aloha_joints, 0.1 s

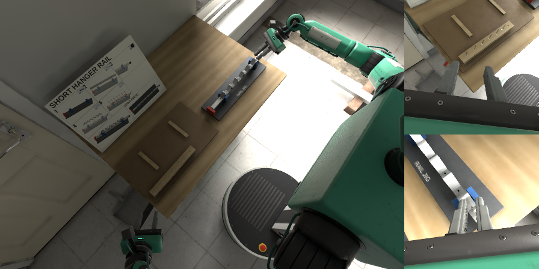R joints 7 54 -7 92 -89 69 -61, 561 -428 81, 34 60 -73, 87 -50 -1, 14. L joints -21 46 32 122 -93 77 -41, 439 423 199, 49 -54 -68, -74 -67 0, 40. Torso joints 723. Base. Camera 297 324 1006, 22 -27 -94, -77 -63 0
[-0.367, 0.809, 0.564, 2.132, -1.623, 1.342, -0.710, 0.36, 0.121, 0.937, -0.118, 1.600, -1.548, 1.200, -1.065, 0.13, 0.723, 0.000, 0.000, 0.000]

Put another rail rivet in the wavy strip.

[-0.368, 0.809, 0.564, 2.131, -1.623, 1.342, -0.710, 0.36, 0.130, 0.963, -0.111, 1.647, -1.538, 1.213, -1.015, 0.13, 0.723, 0.000, 0.000, 0.000]
